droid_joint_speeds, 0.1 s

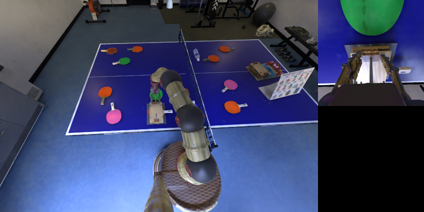R joints -15 55 26 57 6 59 11, 647 194 73, -30 0 -95, 0 -100 -1, 62. Torso joints 324. Base. Head -3 60. Camera 48 191 1038, 49 -3 -87, -5 -100 0

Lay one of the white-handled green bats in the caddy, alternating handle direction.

[0.00, 0.00, 0.00, 0.00, 0.00, 0.00, 0.00, 0.51, 0.000, 0.000, 0.000, 0.00, 0.00, 0.00]
